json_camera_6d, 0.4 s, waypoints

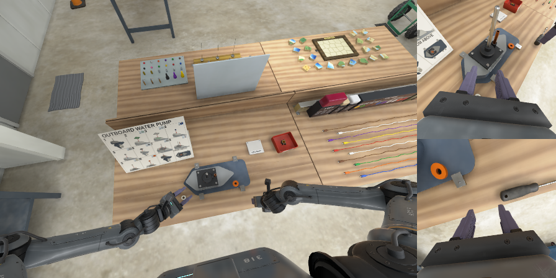R 271 332 808, 1 36 93, 100 -5 1, 52. L -111 272 750, 58 -23 78, 65 71 -27, 42. Base. Head -12 69. Camera 966, 0 -36 -93
{"right": {"position": [0.271, 0.332, 0.808], "rotation": [-0.046, -0.930, 0.365, 0.999, -0.046, 0.008], "gripper": 0.052}, "left": {"position": [-0.111, 0.272, 0.750], "rotation": [0.490, -0.666, -0.563, 0.651, 0.709, -0.271], "gripper": 0.042}, "base": [0.000, 0.000, 0.000], "head": [-0.202, 1.200]}

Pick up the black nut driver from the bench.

{"right": {"position": [0.316, 0.327, 0.819], "rotation": [-0.788, -0.572, 0.226, 0.615, -0.736, 0.283], "gripper": 0.052}, "left": {"position": [-0.111, 0.271, 0.750], "rotation": [0.490, -0.665, -0.563, 0.651, 0.709, -0.271], "gripper": 0.042}, "base": [0.000, 0.000, 0.000], "head": [-0.201, 1.200]}
